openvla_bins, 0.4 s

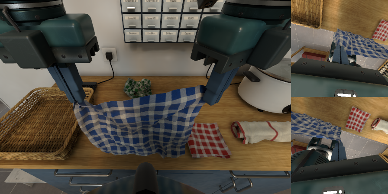R 118 -2 218, 0 74 67, 87 -33 37, 0. L -126 -4 225, 0 74 67, 100 -1 0, 1. Base. Head 0 42. Camera 1357, 0 -74 -67

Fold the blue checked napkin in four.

125 141 130 128 128 128 0 125 141 130 128 128 128 0 128 128 128 128 128
